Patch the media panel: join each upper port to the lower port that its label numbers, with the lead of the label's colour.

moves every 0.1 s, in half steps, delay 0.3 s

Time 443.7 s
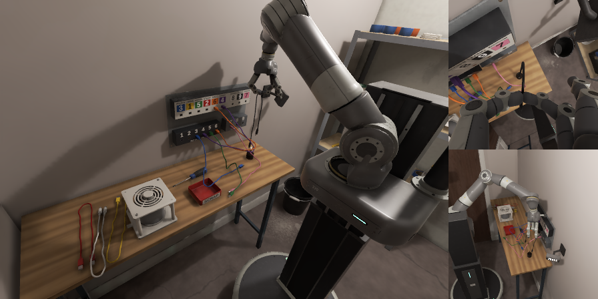C533 R554585524501599513600497510000t500488659i530595676m500507662r470595676e540499419

hold
hold
hold
hold
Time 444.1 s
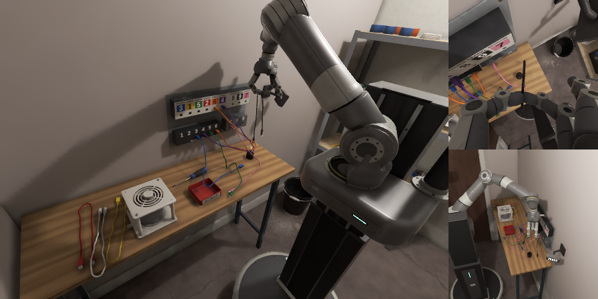C533 R554585524501599513600497510000t500488659i530595676m500507662r470595676e540499419

hold
hold
hold
hold
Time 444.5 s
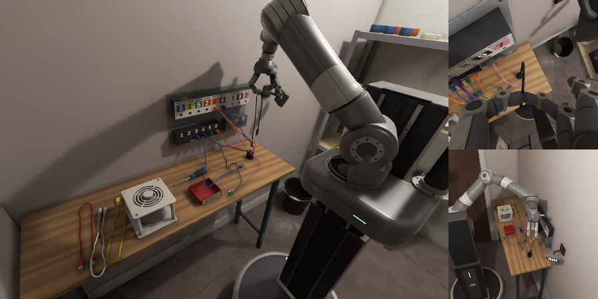C533 R554585524501599513600497510000t500488659i530595676m500507662r470595676e540499419

hold
hold
hold
hold
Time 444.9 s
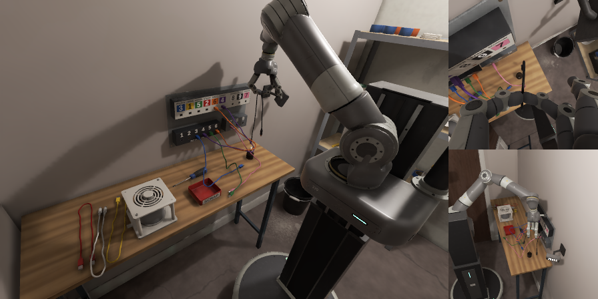C533 R554585524501599513600497510000t500488659i530595676m500507662r470595676e540499419

hold
hold
hold
hold
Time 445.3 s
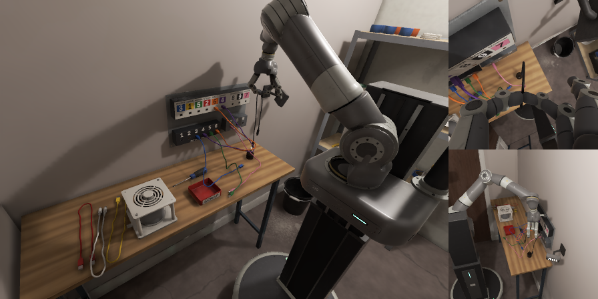C533 R554585524501599513600497510000t500488659i530595676m500507662r470595676e540499419

hold
hold
hold
hold
